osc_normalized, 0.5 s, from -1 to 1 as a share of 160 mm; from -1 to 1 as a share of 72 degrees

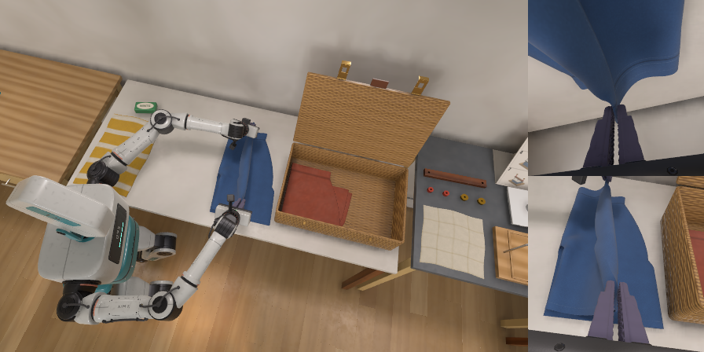R 587 145 167, 19 64 -74, 96 -29 0, 6. L 642 574 95, 28 61 -74, -91 41 0, 6. Base. Camera 625 -345 1412, 4 44 -90, 100 -4 3

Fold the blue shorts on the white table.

[0.255, -0.079, -0.189, 0.001, 0.001, 0.002, 0.89, 0.058, -0.036, -0.047, 0.000, 0.000, 0.000, 0.88, 0.000, 0.000, 0.000]
